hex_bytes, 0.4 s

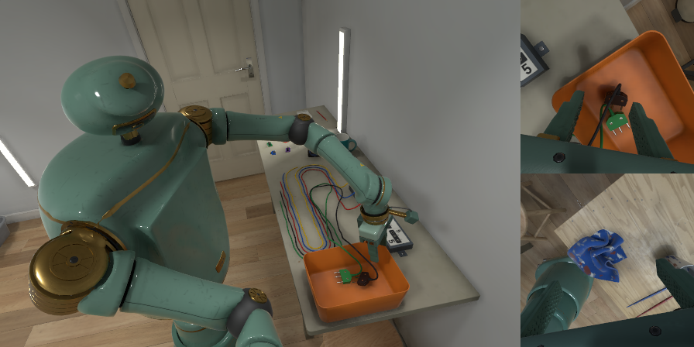R -62 632 22, 0 100 0, -24 0 -97, 110. L 239 692 526, 14 99 -9, -62 2 -79, 54. Base. Camera 839, -8 59 80, 99 14 0

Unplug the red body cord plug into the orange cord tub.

80080080080080080000067739B7C78B285C4FE827800800800
